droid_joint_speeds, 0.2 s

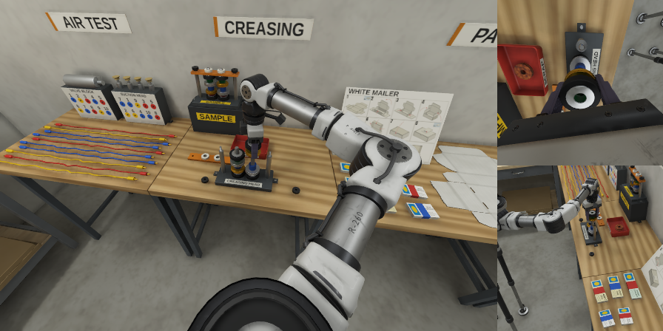R joints 40 100 -86 93 100 -93 -50, 778 68 1010, 0 0 -100, -97 -24 0, 56. Torso joints 662. Base. Head 8 45. Camera 251 11 1456, 70 10 -71, 14 -99 0

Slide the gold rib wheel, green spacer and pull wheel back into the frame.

[0.01, -0.09, -0.12, 0.05, -0.10, 0.12, 0.02, 0.58, 0.006, 0.000, 0.000, 0.00, 0.00, 0.00]
